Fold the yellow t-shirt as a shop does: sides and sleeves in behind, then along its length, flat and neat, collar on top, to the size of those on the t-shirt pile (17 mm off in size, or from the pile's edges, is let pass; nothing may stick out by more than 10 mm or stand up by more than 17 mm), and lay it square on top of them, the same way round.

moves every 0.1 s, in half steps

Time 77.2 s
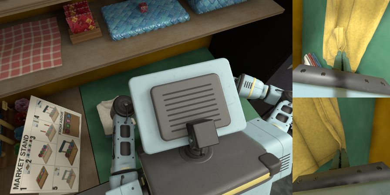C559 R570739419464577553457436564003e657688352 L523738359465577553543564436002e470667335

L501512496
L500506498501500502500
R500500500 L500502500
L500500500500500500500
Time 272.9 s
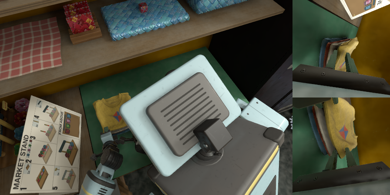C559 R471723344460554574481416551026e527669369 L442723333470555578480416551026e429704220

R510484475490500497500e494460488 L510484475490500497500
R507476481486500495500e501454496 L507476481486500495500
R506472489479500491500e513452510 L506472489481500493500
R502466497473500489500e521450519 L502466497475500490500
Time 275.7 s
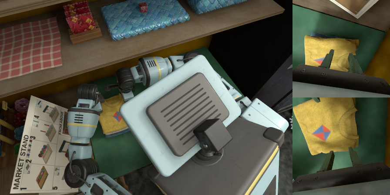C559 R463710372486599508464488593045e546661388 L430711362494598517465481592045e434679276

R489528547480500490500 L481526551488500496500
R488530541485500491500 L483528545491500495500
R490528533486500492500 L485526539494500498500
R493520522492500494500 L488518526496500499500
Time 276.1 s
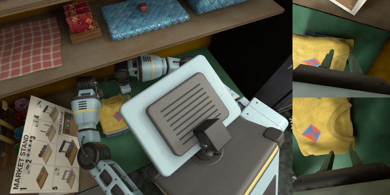C559 R461716381494600495464502593045e542666386 L427716372497599510465489593045e445675290

R496512515495500496500 L493512515
L497504508499498502500
R499502502
hold
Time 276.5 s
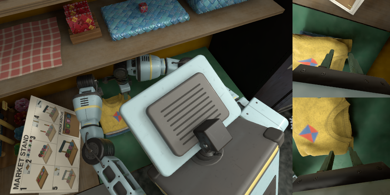C559 R460718382495600494464504593045e541668384 L426717373496600509464490593045e449674294

hold
R502506501 L496508502
R503512502 L494514505
R505520504 L494520505498502499500
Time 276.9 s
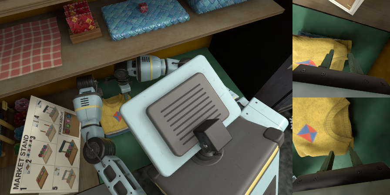C559 R461719382495600494464503593045e541668385 L425719374497600509464490593045e449674295

R503526502 L494524505
R502530501e503508502 L495528504497500500500
R502528501 L499528502496500499500
R500522500 L500524500
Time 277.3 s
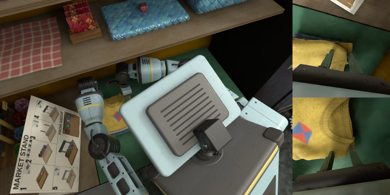C559 R461726383495600494464503593045e542671385 L424725374498600507465493593045e454675298

R500516500 L500516500
L498510499
hold
R500500500
hold
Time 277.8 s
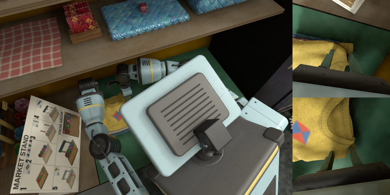C559 R461727383495600494464503593045e542672385 L424726374498600507465493593044e454676299

R500502500500500500496 L499502502500500500496
hold
R500500500500500500496 L499502502500500500496
hold
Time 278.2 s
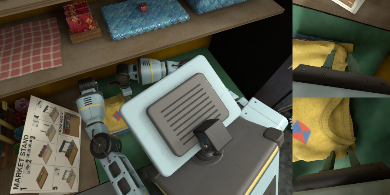C559 R461727383495600494464503593037e542672385 L424726374498600506465493593037e455675299

R499500502500500500496 L499502502500500500496
hold
R500500500500500500496 L500502503502500501496
hold
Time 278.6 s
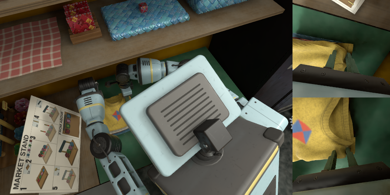C559 R461727383495600494464503593029e542672385 L424726374497600506465493593029e455675299

R500500500500500500496 L499502502500500500496
hold
R499500502500500500496 L500502503500500500496
hold
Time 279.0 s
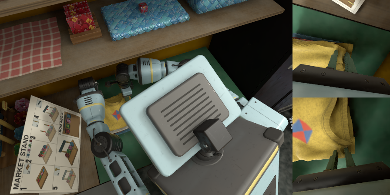C559 R461727383495600494464503593021e542672385 L424727374498600506465494593022e456675300

R498500499500500500496 L500502500502500501496
hold
R500502500500500500496 L499502502500500500496
hold
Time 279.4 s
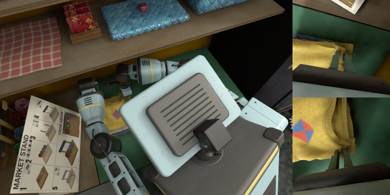C559 R461727383494600494464503593014e542672385 L424726374498600506465493593014e455675299

R502502501500500500496 L499502502500500500496
R500500500 L500502500
R498500499500500500497 L500502500500500500497
hold
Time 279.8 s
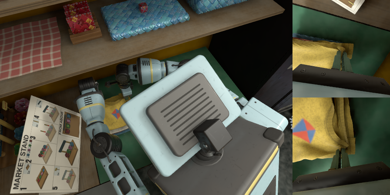C559 R461727382494600494464503593005e542672386 L424727374498600506465494593006e455675300

R499502502500500500497 L499500502500500500497
hold
hold
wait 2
R500500500500500500506 L500502500502500501506
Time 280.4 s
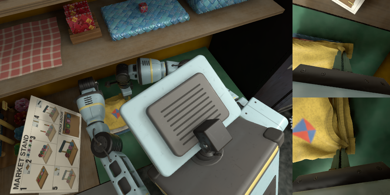C559 R461727383494600494464503593004e542672385 L424726374498600506465494593003e456675300

hold
hold
hold
hold
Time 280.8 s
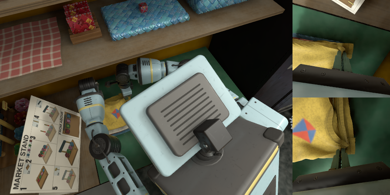C559 R461727383494600494464503593004e542672385 L424726374497600506465493593003e454676299

R500502500 L499502502
hold
hold
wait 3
R500496500 L498496499
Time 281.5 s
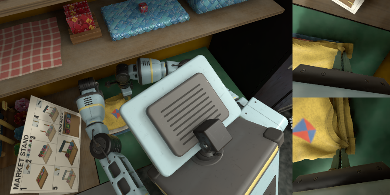C559 R461727382494600494464503593004e542672386 L424727374497600506465493593003e455675299

R501490498 L501490496
R501480493503502500500 L502480491503500500500
R501472488504500501500 L505470486504500501500
R505466481504500501500 L507462478504500501500
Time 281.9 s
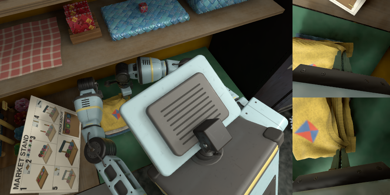C559 R461723381494600496464501593004e542670386 L425722372497600508465491593003e449676294

R507462475504500501500 L510462470
R510464467504500501500 L513464460
R512470461503500502500 L517468452500500500500
R513476454503500502500e509478505 L518474448
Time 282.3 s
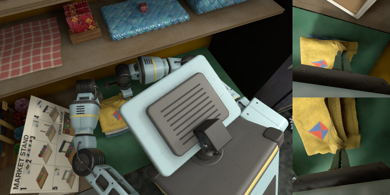C559 R463715374493600499464498593004e544666387 L428714364496599510465489593003e439677284

R514480450 L519480446
R515486451 L519486446
R515494451 L519494446e469500448
R514496453500500500500 L519496446e471490450
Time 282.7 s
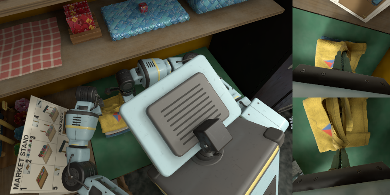C559 R467712363492600500464497593004e545663387 L432711352496599510465489593003e432678272

R515496451 L519496446497500498500e474482449
R516496449 L522496446e477480452
R515500451 L520498447497500498500e481494455
R512498459 L515498454497500498500e487500465
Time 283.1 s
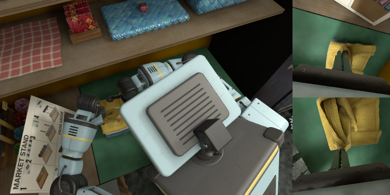C559 R470712353492600501464496593004e544662387 L436710340497600509465491593003e427676261

R510500467 L513500464e489492471
R507500478 L508498476498500499500e493488482
R505500486 L505500486e496486489
R502500494 L502500494498500499500
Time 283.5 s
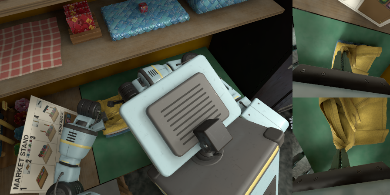C559 R472711347492600501464497593004e544662386 L438710334498600507465492593003e425674256

hold
hold
hold
hold
R501500496 L502500494
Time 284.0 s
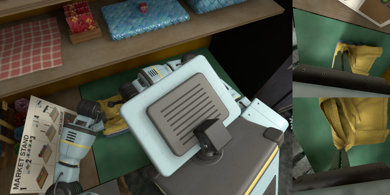C559 R472712347492600500464497593004e543662386 L438710334498600507464493593003e425673256

R505502491 L504502488
R507504481498500499500 L509502479497500500500
R511506473496500499500 L513504470496500499500
R514508463494500498500 L516508459494500498500
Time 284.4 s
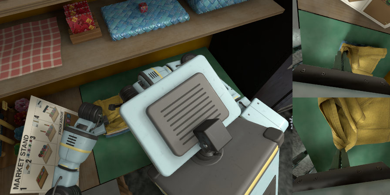C559 R474712342493600499464499593004e543663386 L440711328498600505465495593003e424674253

R517514455494500498500 L518512451492500497500
R517518452492500497500 L519516449492500497500
R517520455492500497500e492508494 L521518450494500498500
R516522457494500498500 L521522450494500498500
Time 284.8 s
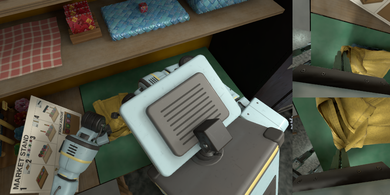C559 R478716332495600494464504593004e541665385 L445715317500600500464500593003e423676246

R517526458496500499500 L518526451492500497500
R516532459495500496500 L517532455492500497500
R514534463495500496500 L517536458492500497500
R513536464494500498500 L516538459492500497500
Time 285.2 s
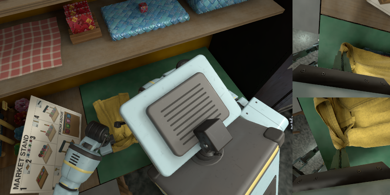C559 R481723323497599490464508593004e539669383 L449722307502600495465506593003e422679239

R513538467 L515540461492500497500
R512540469494500498500 L513542464492500497500
R509542472494500498500 L512544469492500497500
R509538479494500498500 L508540476494500498500
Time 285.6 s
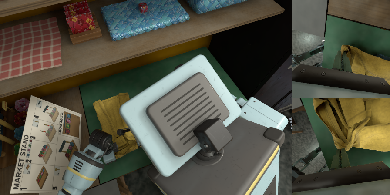C559 R484732317498599486465512593004e538676382 L451731300504599489465511593003e422683234

R507530485 L506532482494500498500
R505520491497500500500 L506522489
R502512494 L502514494
R501506498 L501506496498500499500
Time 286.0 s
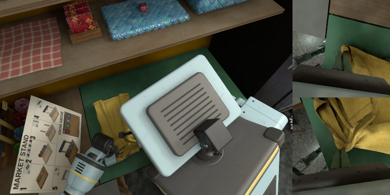C559 R484736315498599485465514592004e538679381 L452736298505599487465514593003e423686232

hold
hold
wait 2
R500508500 L500508500
R500516500e498500499 L500516500
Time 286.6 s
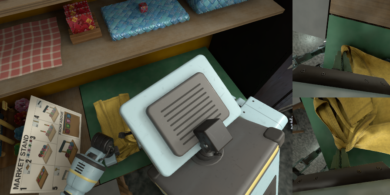C559 R484737315498599485465514593004e538680381 L452736298505599487465514593003e423686232

R500520500 L500522500
R500522500 L500522500
R501522498 L500520500
R500518500 L500518500
